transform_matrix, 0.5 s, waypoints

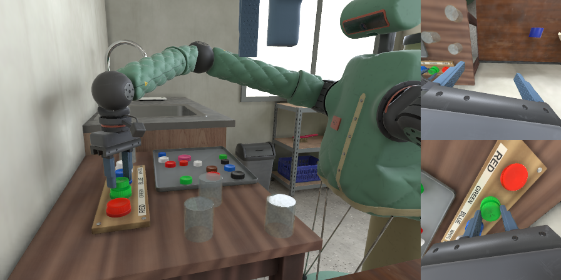R 798 176 57, 0 0 -100, 50 87 1, 41. L 558 522 334, 0 0 -100, 0 100 0, 110. Camera 622 775 301, -7 -97 -24, -100 6 1
right matrix: -0.867 0.498 0.003 0.798 0.498 0.867 0.005 0.176 0.000 0.005 -1.000 0.057; gripper: 0.041
left matrix: -1.000 0.000 -0.002 0.558 0.000 1.000 -0.001 0.522 0.002 -0.001 -1.000 0.334; gripper: 0.110

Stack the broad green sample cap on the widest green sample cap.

right matrix: -0.867 0.499 0.001 0.798 0.499 0.867 0.003 0.176 0.001 0.003 -1.000 0.051; gripper: 0.056
left matrix: -1.000 0.001 -0.002 0.559 0.001 1.000 -0.002 0.522 0.002 -0.002 -1.000 0.334
